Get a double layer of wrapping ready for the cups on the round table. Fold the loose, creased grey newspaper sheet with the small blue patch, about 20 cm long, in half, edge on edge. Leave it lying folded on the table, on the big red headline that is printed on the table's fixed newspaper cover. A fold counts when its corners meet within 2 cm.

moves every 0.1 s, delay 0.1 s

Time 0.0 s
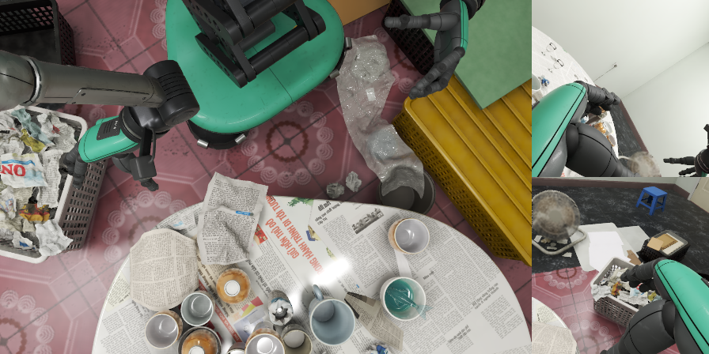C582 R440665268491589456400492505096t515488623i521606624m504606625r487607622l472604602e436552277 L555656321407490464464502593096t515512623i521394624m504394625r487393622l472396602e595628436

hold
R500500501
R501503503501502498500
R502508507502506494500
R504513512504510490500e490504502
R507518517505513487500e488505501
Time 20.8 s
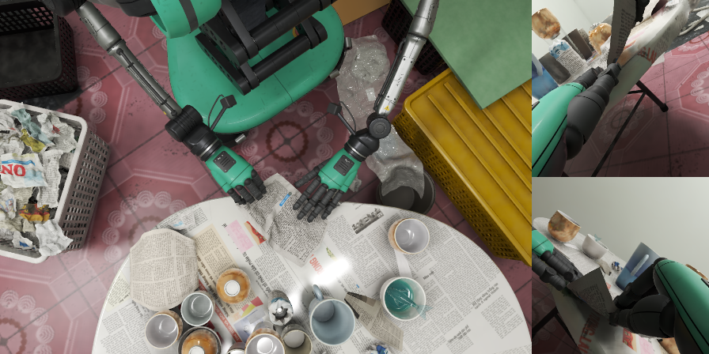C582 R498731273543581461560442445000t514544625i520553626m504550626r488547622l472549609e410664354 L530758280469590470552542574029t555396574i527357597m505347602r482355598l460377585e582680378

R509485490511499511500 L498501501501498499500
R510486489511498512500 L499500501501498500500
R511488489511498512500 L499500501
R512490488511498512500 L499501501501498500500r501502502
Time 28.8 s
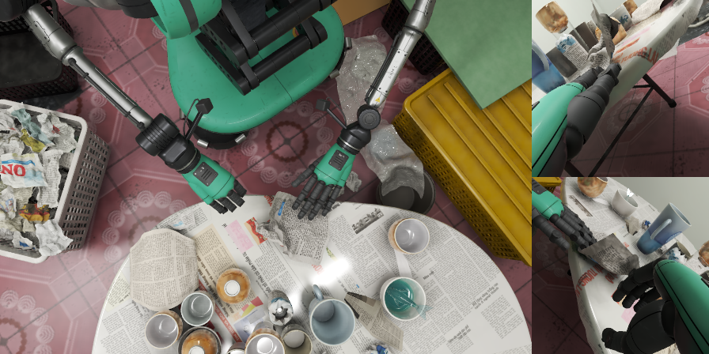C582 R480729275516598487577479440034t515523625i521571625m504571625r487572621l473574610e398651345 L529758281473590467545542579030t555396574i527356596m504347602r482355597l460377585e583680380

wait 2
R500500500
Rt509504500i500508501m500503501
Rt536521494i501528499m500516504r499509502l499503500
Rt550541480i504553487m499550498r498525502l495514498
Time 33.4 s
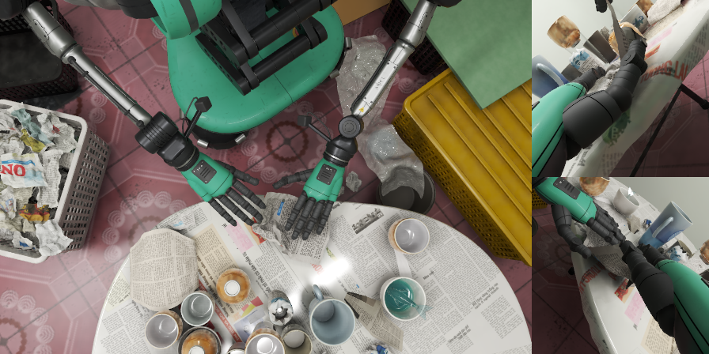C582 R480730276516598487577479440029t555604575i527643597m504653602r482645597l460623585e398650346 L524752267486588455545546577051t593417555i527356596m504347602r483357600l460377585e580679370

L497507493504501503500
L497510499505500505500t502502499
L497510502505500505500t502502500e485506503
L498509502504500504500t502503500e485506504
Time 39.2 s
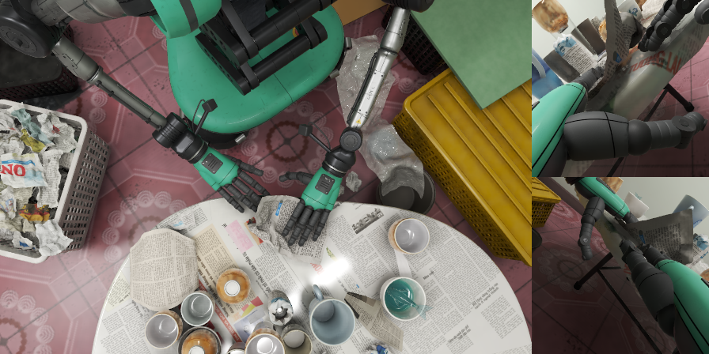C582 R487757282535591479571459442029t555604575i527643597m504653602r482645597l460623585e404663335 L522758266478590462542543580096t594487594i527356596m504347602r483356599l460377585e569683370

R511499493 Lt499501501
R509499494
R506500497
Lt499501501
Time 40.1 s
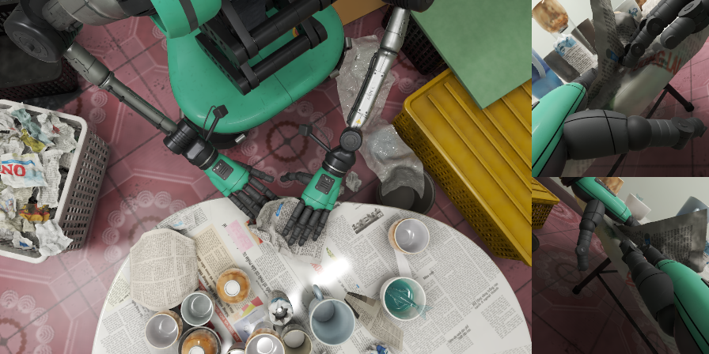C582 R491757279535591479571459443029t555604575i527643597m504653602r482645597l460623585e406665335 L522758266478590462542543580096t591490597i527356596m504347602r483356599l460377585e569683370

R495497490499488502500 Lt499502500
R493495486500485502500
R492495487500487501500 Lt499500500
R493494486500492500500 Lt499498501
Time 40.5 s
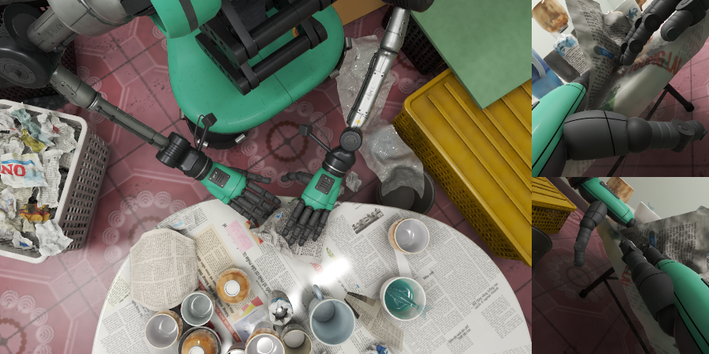C582 R489755275537592484581460457029t555604575i527643597m504653602r482645597l460623585e402658316 L522758266478590462542543580096t590491597i527356596m504347602r483356599l460377585e569683370

R495496487
R496496487 Lt499498501
R495496487500500501500 Lt499499501
R497494489500500502500
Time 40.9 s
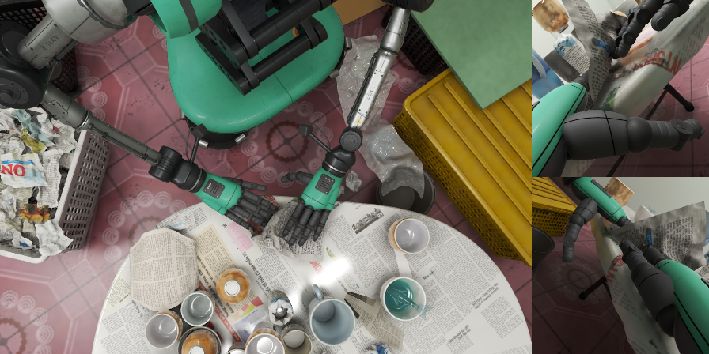C582 R487754270537592485582460459029t555604575i527643597m504653602r483645598l460623585e402655310 L522758266478590462542543580096t589489598i527356596m504347602r483356599l460377585e569683370

R499492492499500503500
R502490495499500503500 Lt499500501
R504490497499500503500
R503493498 Li500501501
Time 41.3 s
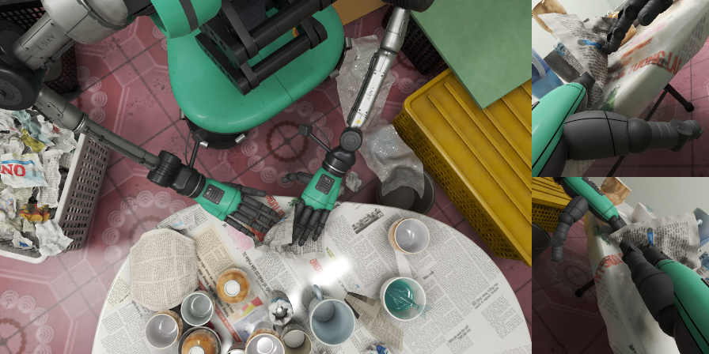C582 R487750267533593484584463459029t555604575i527643597m504653602r483645598l460623585e401654310 L522758266478590462542544580096t588489599i527356596m504347602r483356599l460377585e569683370

Lt499500501
Rm500501500
hold
Lt499500501
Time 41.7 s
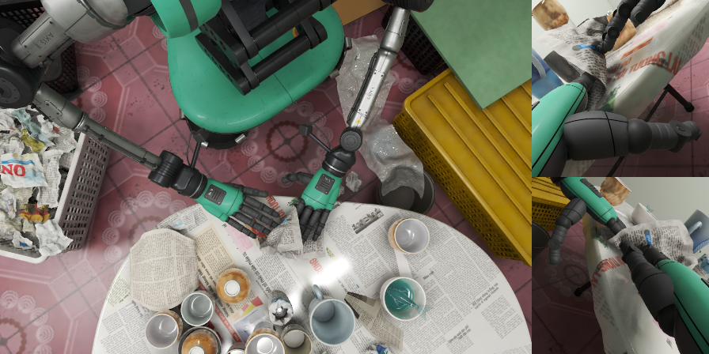C582 R488750267532593484584464459029t555604575i527643597m505653602r483645598l460623585e400653310 L522758266478590462542544580096t587489600i527356596m504347602r483356599l460377585e569683370

hold
Rm500501498
R501500501 Lt499501500
R502500504m499501498
R503500507 Lt499500501
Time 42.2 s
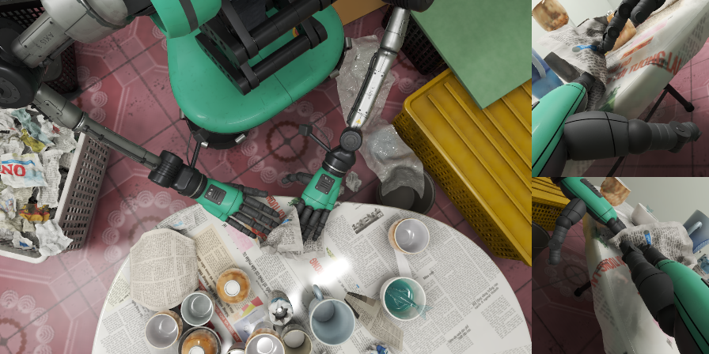C582 R488750267533593484584464459029t555604575i527643597m505654602r483645598l460623585e400654311 L522758266478590462542544580096t586489601i527356596m504347602r483356599l460377585e569683370

R504500510m499500500 Lt499500501
R505500511m500499501
R505500511 Lt499501501
R504500510
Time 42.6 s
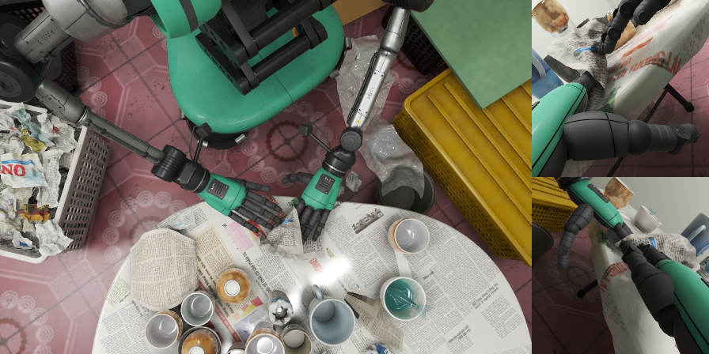C582 R490750271533593484584464459029t555604575i527643597m504653602r482645598l460623585e400655315 L522758266478590462542544580096t585490602i527356596m504347602r483356599l460377585e569683370

R504500508
R503500505 Lt499501500
hold
hold
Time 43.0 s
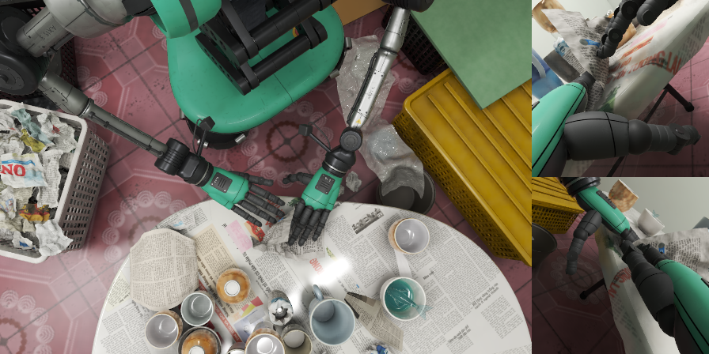C582 R491750274533593484584464459029t555604575i527643597m504653602r482645598l460623585e400656317 L522758266478590462542544580096t584491603i527356596m504347602r483356599l460377585e569683370

R500499501 Lt500499500
hold
hold
Lt499500501
R498500500
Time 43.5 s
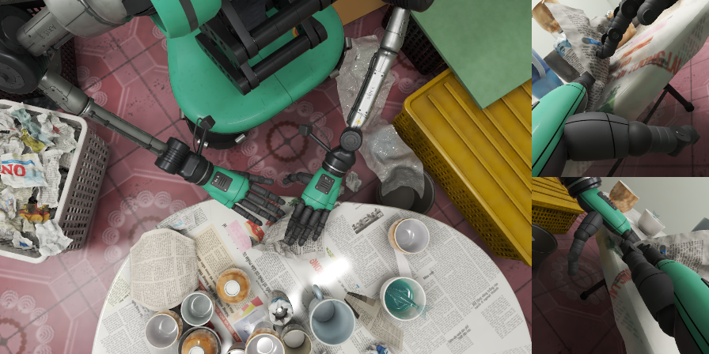C582 R491750274533593484584464459029t555604575i527643597m504653602r482645598l460623585e400656317 L522758266478590462542543580096t583490603i527356597m504347602r483356599l460377585e569683370

R494500502 Lt501500500
R490500505
R486500508 Lt501501500
R483498509500500501500 Lt499503500
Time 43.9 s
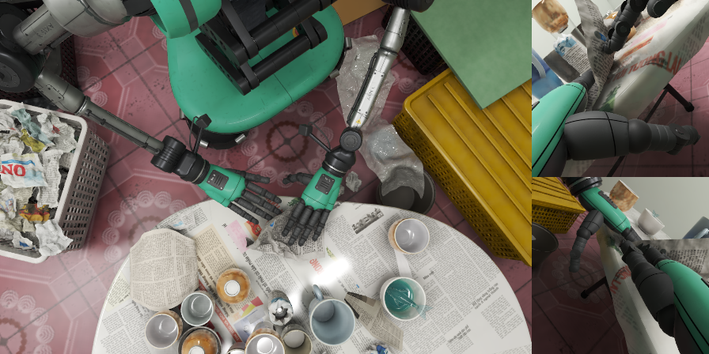C582 R487750276533593484584464459029t555604575i527643597m504653602r482645598l460623585e399654318 L522758266478590462542544580096t584491603i527357597m504347602r483356599l460377585e569683370

R480496510501500502500 Lt499503500
R479492511501500503500
R478488511502500503500 Lt500499500
R479481509503500505500 Lt500498500
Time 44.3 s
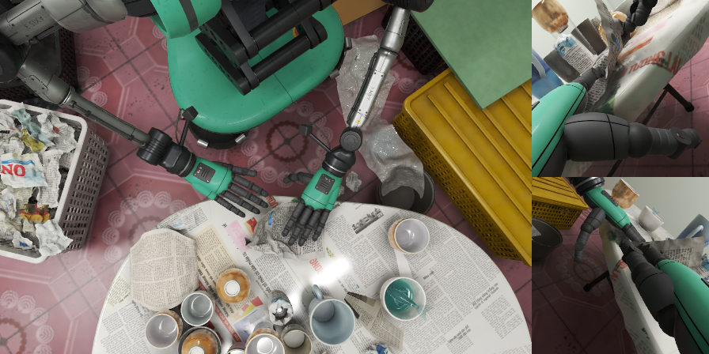C582 R479747280529594485585467459029t555604575i527643597m504653602r482645598l460623585e395646320 L522758266478590462542544580096t583493603i527357597m504347602r483356599l460377585e569683370

R484473505505500508500 Lt500497500
R489465502507499510500
R493460499509499511500
R495457497509499512500e493462496
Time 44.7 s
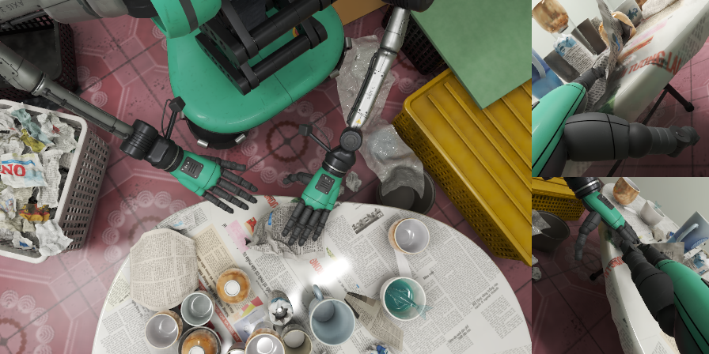C582 R473734281518598494588482457029t555604575i527643597m504653602r482645598l460623585e390632319 L522758266478590462542544580096t583490603i527357597m504347602r483356599l460377585e569683370

R497456494509500513500e495468499
R499457491509500513500e497477500
R503460486510499513500e499494499
R506463482511499514500e501509493 Lt501500500
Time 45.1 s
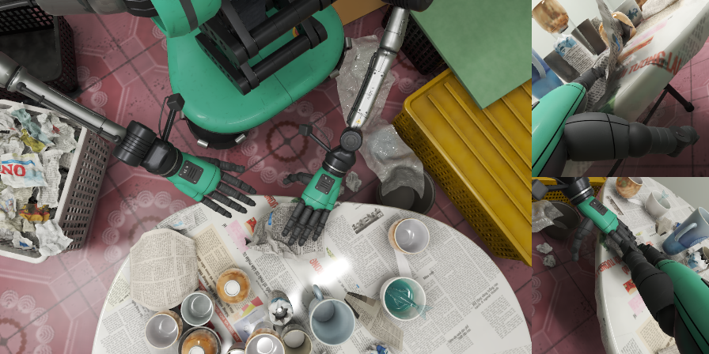C582 R472717278499600507590503457029t555604575i527643597m504653602r482645598l460623585e389623319 L522758266478590462542543580096t583490603i527357597m504347602r483356599l460377585e569683370

R509463478511498514500e505517480 L500500499
R509466477510499514500e508516469 Lt501501500
R508471480508499512500e510512466 Lt500502500
R506479486506499509500e508507473
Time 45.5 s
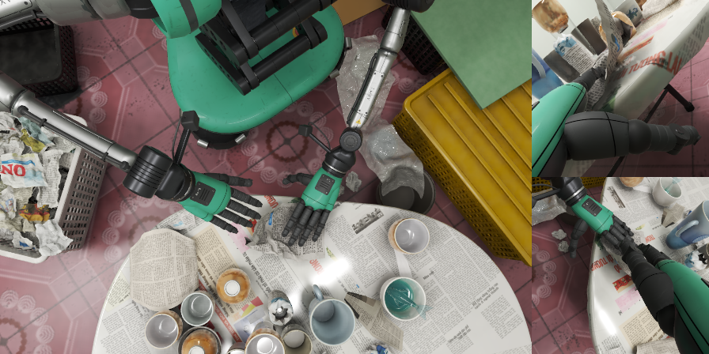C582 R475704270481596519588526460029t555604575i527643597m504653602r482645598l460623585e392629309 L522758266478590462542543580096t584491603i527357597m504347602r483356599l460377585e569683370

R503489493 Lt499502500
R501496498501500501500
R499500500
Lt500499500
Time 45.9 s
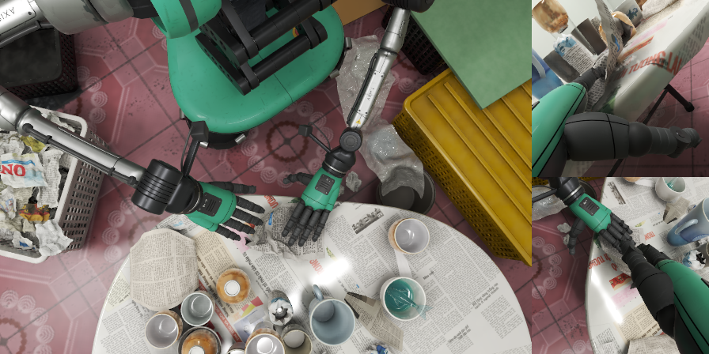C582 R475701269477595522587530461029t555604575i527643597m504653602r482645598l460623585e393630305 L522758266478590462542543580096t583493603i527357597m504347602r483356599l460377585e569683370

R501500499 Lt500498500
R509498494503499503500
R520495487506499506500 Lt500498500
R531493480508498510500 Lt500498500
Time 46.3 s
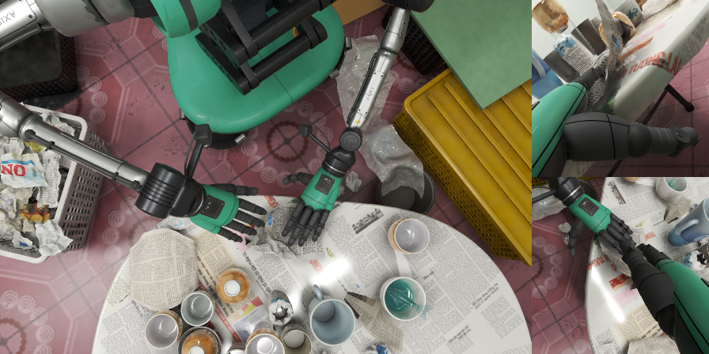C582 R479700267473593525586535464029t555604575i527643597m504653602r482645598l460623585e396627296 L522758266478590462542543580096t583491603i527357597m504347602r483356599l460377585e569683370

R537491476509498512500
R538494476509498512500
R537499477508498510500
R533511481506499507500e556482461
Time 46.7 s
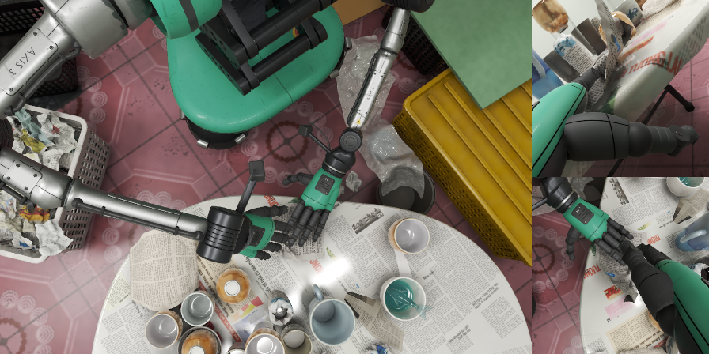C582 R493698258457583535580553471029t555604575i527643597m504653602r482645598l460623585e419612269 L522758265478590462542543580096t583490603i527357597m504347602r483356599l460377585e569683370

R530521483504499505500e551495471
R526531487502500503500
R524534488501500502500 Lt501500500
R520535490e542507486
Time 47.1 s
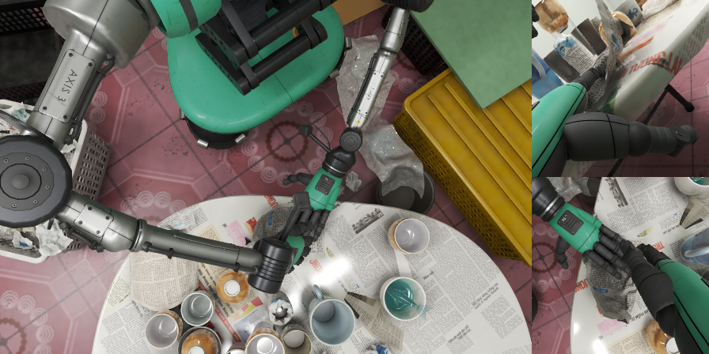C582 R504709252452578539576560475029t555604575i527643597m504653602r482645598l460623585e440612260 L522758266478590462542543580096t583490603i527357597m504347602r483356599l460377585e569683370

R516534492500499501500e536508490 Lt501501499
R510531494 Lt500502500
R505528497
R501523498 Lt499501500
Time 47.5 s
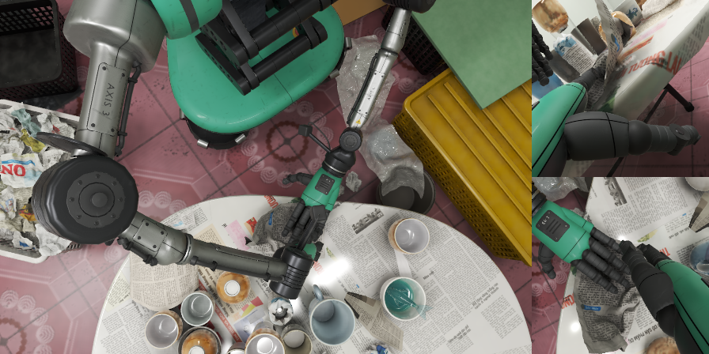C582 R509722250450577539576561476029t555604575i527643597m504653602r482645598l460623585e452617257 L522758266478590462542543580096t584492603i527357597m504347602r483356599l460377585e570683370

R500520500 Lt499501500
R500515500
R500512500 Lt500499500
R500508500
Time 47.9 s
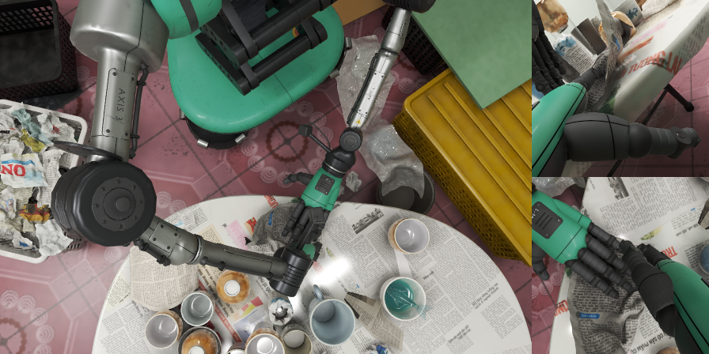C582 R509728249451578539576560475029t555604575i527643597m504653602r482645598l460623585e455620257 L522758266478590462542543580096t583492603i527357597m504347602r483356599l460377585e570683370

R500506501
R500503500500502500500 Lt501499500
R499501499500504500500
R498500499500506500500
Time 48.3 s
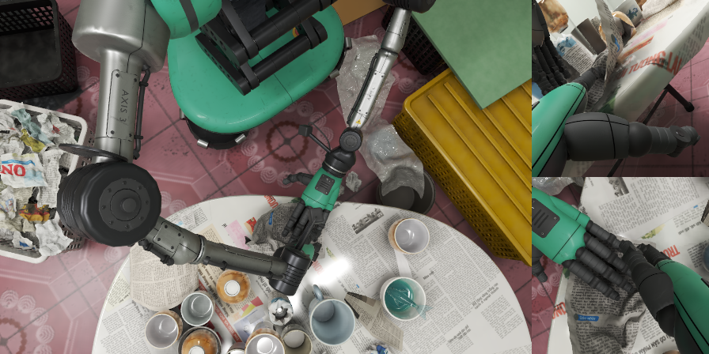C582 R509730250452578540575560474029t555604575i527643597m504653602r482645598l460623585e455621257 L522758266478590462542543580096t584491603i527357597m504347602r483356599l460377585e570683370

R497499499500507500500 Lt500501500
R497499498500506500500 Lt499502500
R497499498500505500500e499496500 Lt499501500
R498500499500503500500
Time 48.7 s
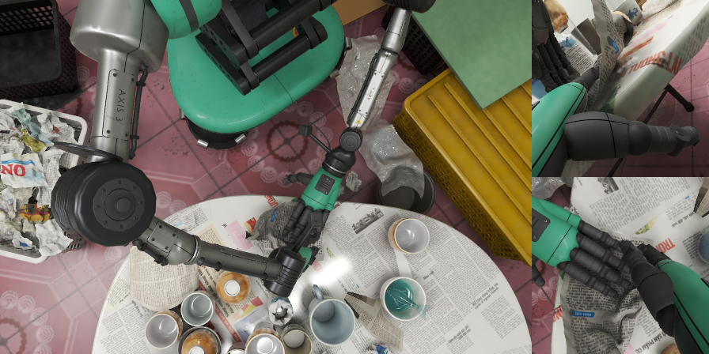C582 R508730249455578544573561467029t555604575i527643597m504653602r482645598l460623585e454621257 L522758266478590462542543580096t583492603i527357597m504347602r483356599l460377585e570683370

Lt500498500
hold
hold
hold
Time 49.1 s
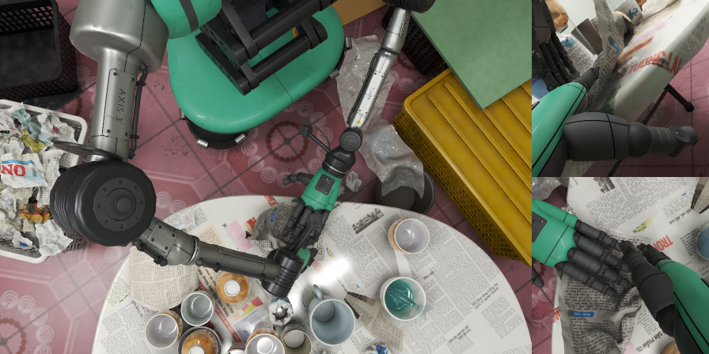C582 R508730249456578545572560467029t555604575i527643597m504653602r482645598l460623585e454620257 L522758266478590462542543580096t583490603i527357597m504347602r483356599l460377585e570683370

hold
R501495501
R502492501
R504492504
R505497506500498500500
R504504504
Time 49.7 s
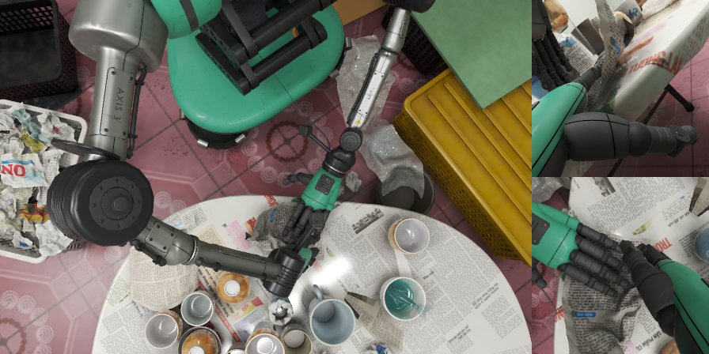C582 R509728250456578545572560467029t555604575i527643597m504653602r482645598l460623585e454619257 L522758266478590462542543580096t583490603i527357597m504347602r483356599l460377585e570683370

R502508502500498500500
R500509500
R500507500 Lt501501500
R499504499
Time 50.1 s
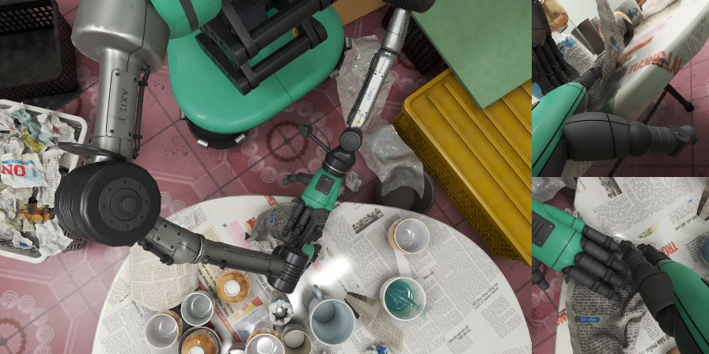C582 R510731251455578543573560468029t555604575i527643597m505653602r482645598l460623585e456620256 L522758266478590462542543580096t583490603i527357597m504347602r483356599l460377585e570683370

R497503498500501500500m500500501 Lt500501500
R496503498501502501500m499500500 Lt499503500
R496502498501503501500
R496502498501503502500m496500500 Lt500501500
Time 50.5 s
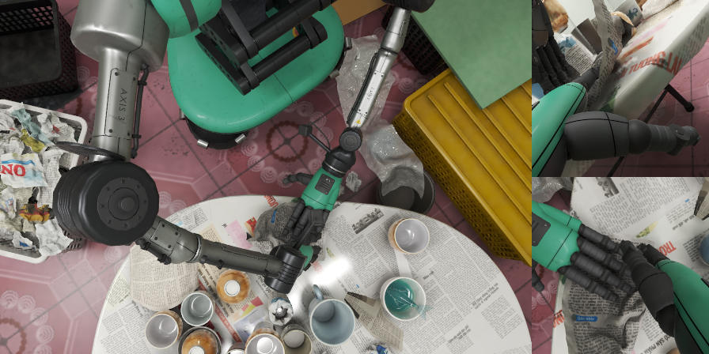C582 R509731250457579543574559467029t555604575i527643597m508653602r482645598l460623585e454621257 L522758266478590462542543580096t583492603i527357597m504347602r482356599l460377585e569683370

R496501499501503502500m495500500 Lt500498500
Rm495500501 Lt500498500
Rm495499502
Lt500499500
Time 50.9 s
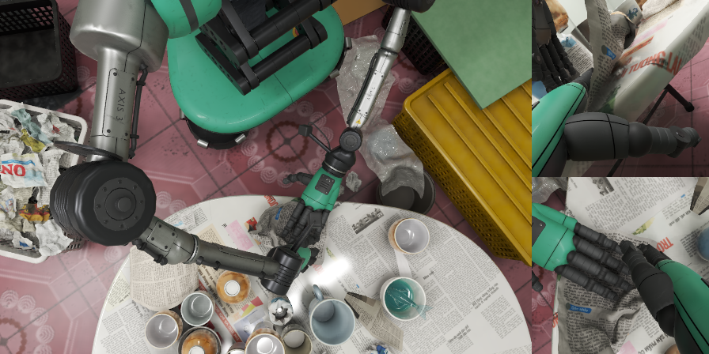C582 R509731250458579545573559465030t555604575i527643597m506655601r482645598l460623585e454620257 L522758266478590462542543580096t583492603i527357597m504347602r482356599l460377585e570683370

R498502500m495497503 Lt500498500
Rm495496504
R498502500m495497503
R497502499m495499501
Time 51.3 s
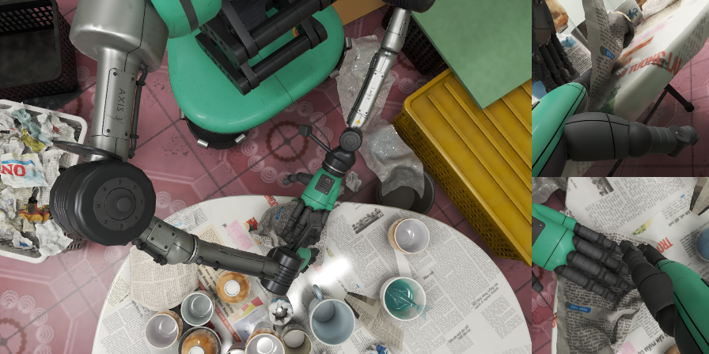C582 R509731249458579545573559465030t555604575i527643597m505654602r482645598l460623585e454621257 L522758266478590462542543580096t583490603i527357597m504347602r483356599l460377585e570683370

R495502498m496499500
R494502498
R494502498
R494502498m496498502
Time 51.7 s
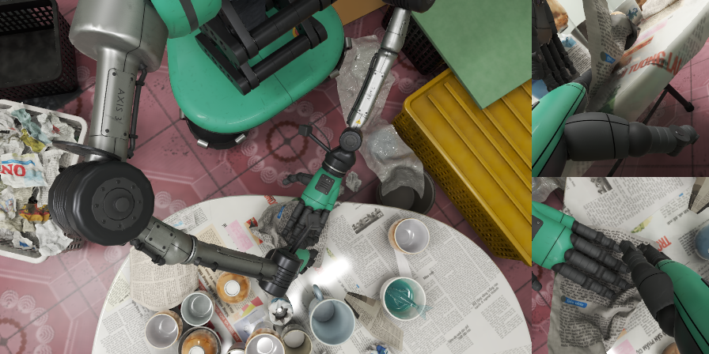C582 R508731248458579545573559465030t555604575i527643597m504654600r482645598l460623585e453621257 L522758266478590462542543580096t583490603i527357597m504347602r483356599l460377585e570683370

R495501498m496499501 Lt501501499
Rm497499501
Rm497499502
Rm498498503
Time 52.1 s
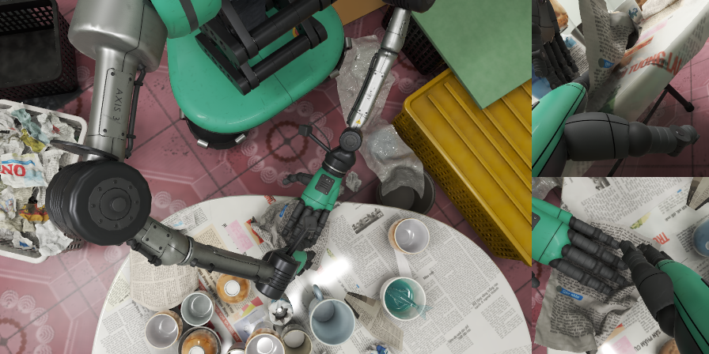C582 R507731248458579545573559465030t555604575i527643597m503655600r482645598l460623585e452621257 L522758266478590462542543580096t584490603i527357597m504347602r483356599l460377585e570683370

hold
R498502500m498497504 Lt499501501
hold
L500498500t499500501
Rm498499501 L500495500
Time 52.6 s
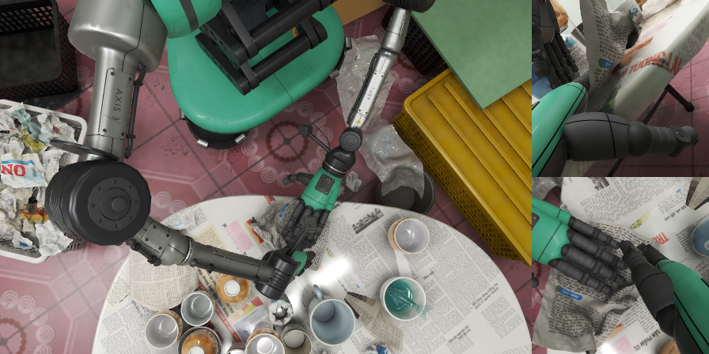C582 R507731248458579545573559465030t555604575i527643597m504654601r482645598l460623585e452621257 L522758266478590462542543580096t583491603i527357597m504347602r483356599l460377585e570683370

Rm498498502 L501493499t501499500
L501494500501498500500
Rm498498502 L501495499501496500500
Rm498497503 L501498500500494500500t500502500
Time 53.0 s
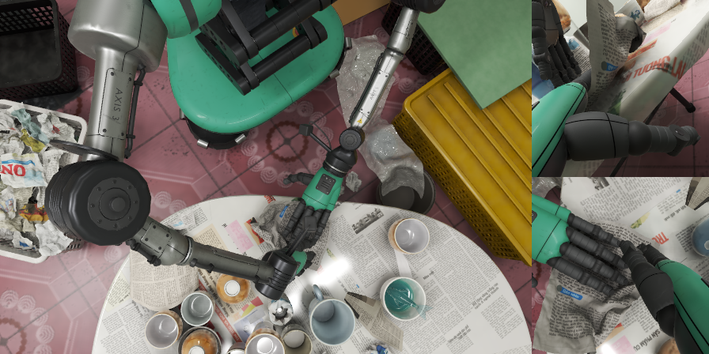C582 R507731248458579545573559465030t555604575i527643597m504654601r482645598l460623585e452621257 L522756266479590463540543581096t584491603i527357597m504347602r483356599l460377585e576679367

L500502500500494500500
Rm498496503 L500506501500496500500t499502500
L500507500500498500500
Rm499497504
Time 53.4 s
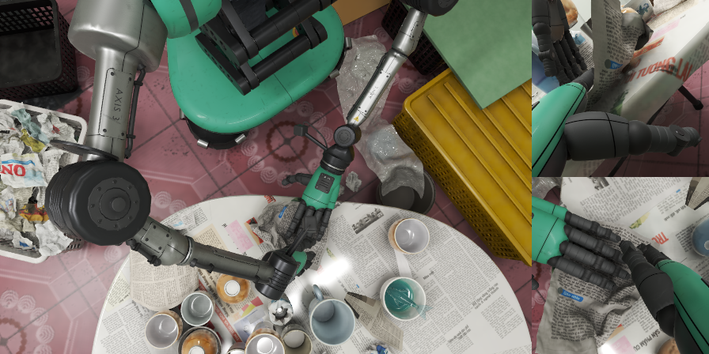C582 R507731247458579545573559465029t555604575i527643597m504653601r482645598l460623585e452621257 L523757266481590461535543583096t583492603i527357597m504347602r483356599l460377585e575680367

Rm499498502 L500501500t500499500
Rm499498503 L501500500t501498500
R499502501m499497504
Lt500499500
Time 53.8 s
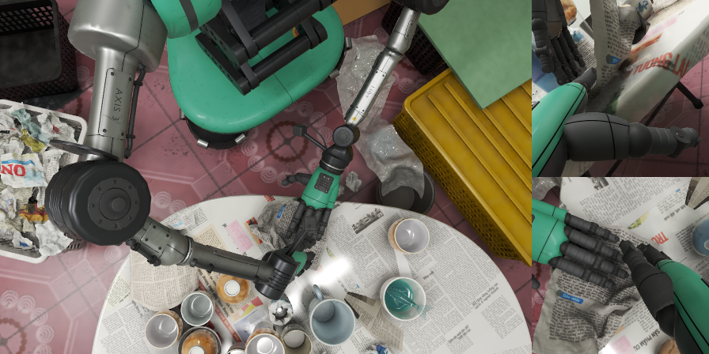C582 R507731247458579545573559465029t555604575i527643597m504654601r482645598l460623585e452621257 L523758266481590461534543583096t583492603i527357597m504347602r483356599l460377585e574680368

Lt499501500i499502503m500502502r500499499l501502502
Ll501502503
Rm499498502 Lt500500499i499503503r500499498
Lt501499500r500498498
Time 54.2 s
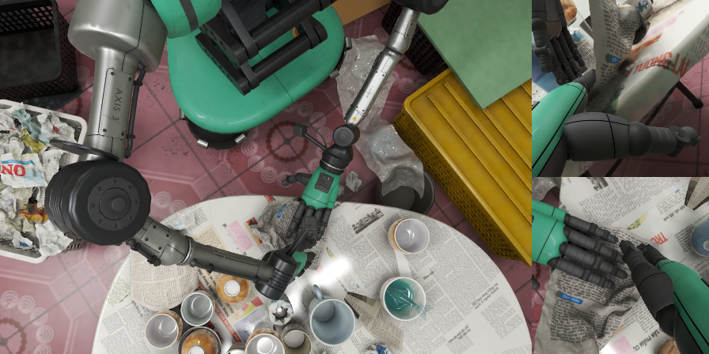C582 R507731247458579544573559464029t555604575i527643597m504653603r482645598l460623585e452621257 L523758266481590461534543583096t583492603i526358599m504349604r483355598l461378587e574680368

Lt500498500i500501501r500499499l500499499
Lt499499501r500502502
Lt499501500r500501500
Rm499498502 Lt499501500r500499499l500499498
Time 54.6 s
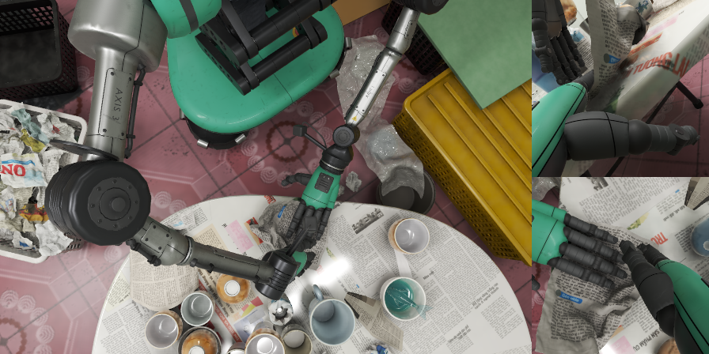C582 R507731247458579544573559464029t555604575i527643597m504653603r482645598l460623585e452621257 L523758266481590461534543583096t583490604i526359600m504349604r483356599l461378586e574680368

Lt501500500r500501501
Rm499498501 Lt501499500
Lr500501500
Lt500501500r500501500l499498498
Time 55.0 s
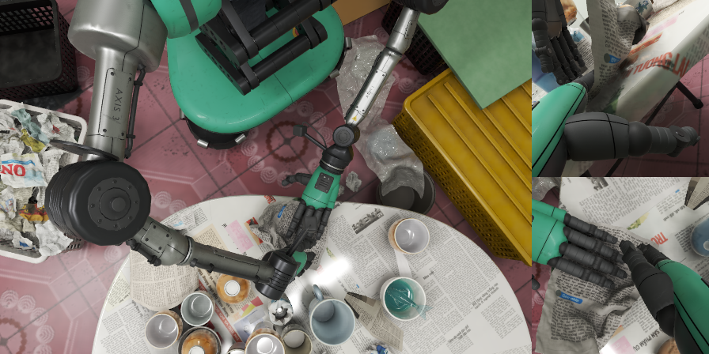C582 R507731247458579545573559464029t555604575i527643597m504653602r482645598l460623585e452621257 L523758266481590461534543583096t583491603i526359600m504349604r483357600l461379588e574681368

Rm499499501
Rm499500501
Lr500501502
Rm499499502 Ll500499499
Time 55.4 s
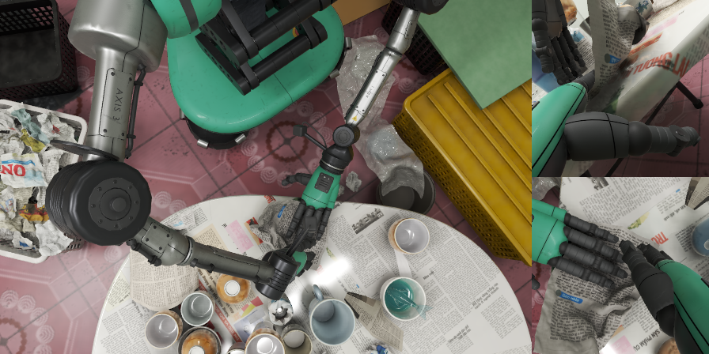C582 R507731247458579545573559464030t555604575i527643597m504654601r482645598l460623585e452621257 L523757266481590461534543583096t583492603i526359600m504349604r483358600l461377586e574680368

Rm499498503 Lr500500501
R499499501 Lr500499499
R499491501 L500502500
R499480502500500501500 L500503500
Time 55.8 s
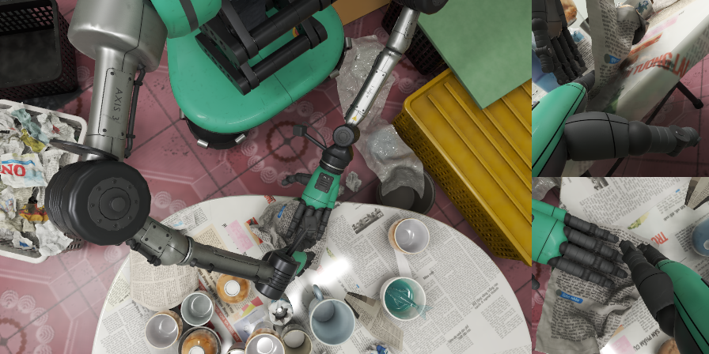C582 R507731248458579545573559464029t555604575i527643597m504653602r482645598l460623585e452620257 L523757266481590461534543583096t583492603i526359600m504349604r483357600l461376585e574681368

R496466505499500498500m501500500 L500503500
R490460508497499496500m501501498 L500503500r500501501
R481463512495499492500
R475471516493499489500 L500503500
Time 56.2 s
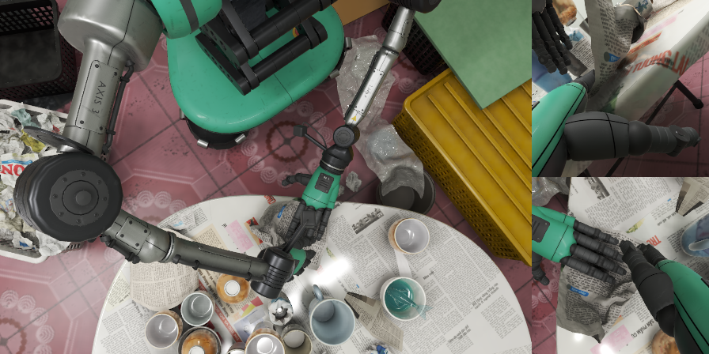C582 R504718250460582542575555463029t555604575i527643597m504652603r482645598l460623585e439611260 L523758266481590461534544583096t583492603i526358599m504348603r483356599l461376585e571682370

R468484521492499486500m500501499
R464494524491499485500
R463503526491500484500
R465507526491501483500e434548579
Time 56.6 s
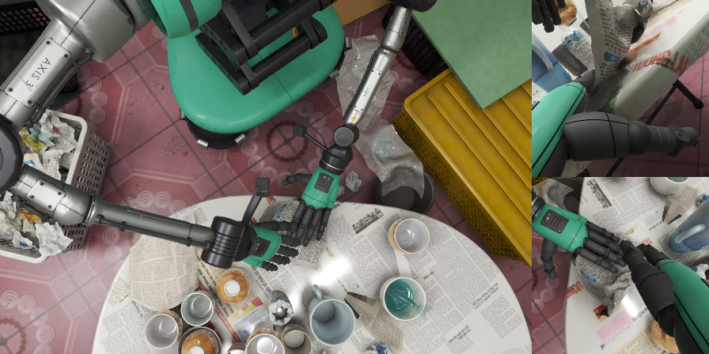C582 R492712257478592531584534459030t555604575i527643597m504654602r482645598l460623585e408619278 L523758265481590460534544583096t583492603i526358599m504348603r483356599l461376585e571683370

R466513526491502484500
R466518526491503484500
R467521527491503484500 L500503500
R469523527490503485500
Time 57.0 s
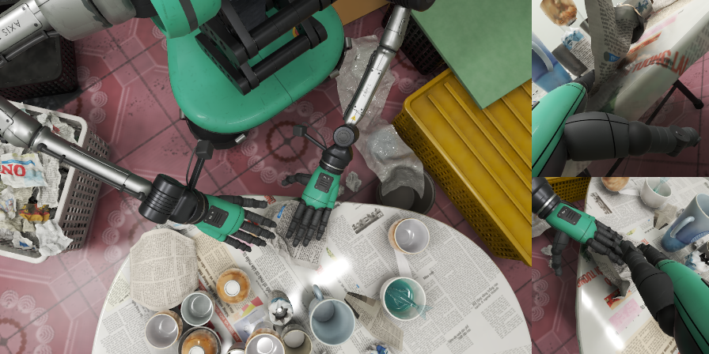C582 R479717267502598519588507453030t555604575i527643597m504654602r482645598l460623585e392633312 L523758266481590460534544583096t583492603i526358599m504348603r483356599l461376585e570683371

R473526527489504486500
R477531527489505488500e503518564
R482538529488506490500 Le501498497
R490541531487507491500
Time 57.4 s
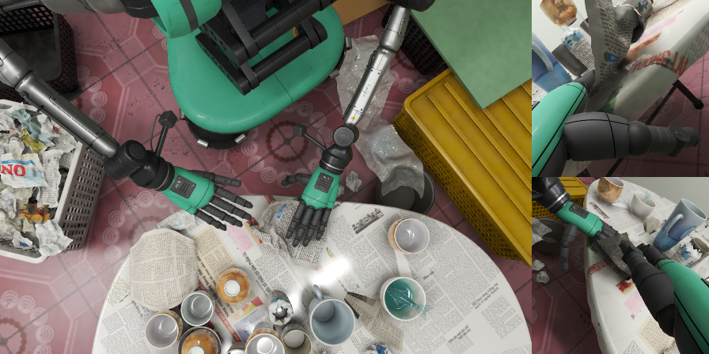C582 R469728277522598504584484448030t555604575i527643597m504654602r482645598l460623585e392640340 L523758266481590460534544583096t583492603i526358599m504348603r483356599l461376585e570683370

R498542530487507492500e551548581
R504542527487507493500e559543566
R512539521488506496500e551533542
R518535514490506498500e539526522
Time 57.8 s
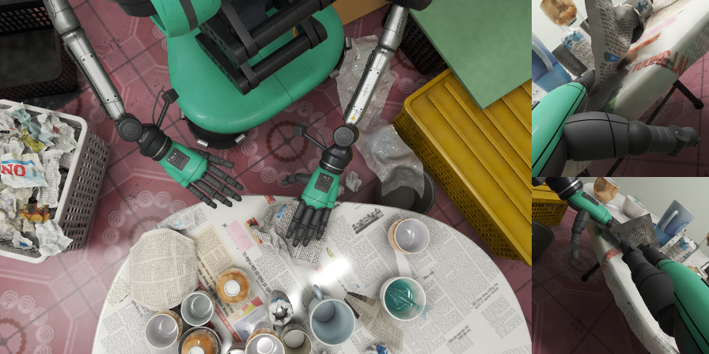C582 R469745287532593484575464445030t555604575i527643597m504654602r482645598l460623585e413658367 L523758266481590460534544583096t583492603i526358599m504348603r483356599l461376585e570683371

R523526505494504499500e523520504
R523518498497502500500e513516495
R521510494498501501500e503511489
R517506492e499508489
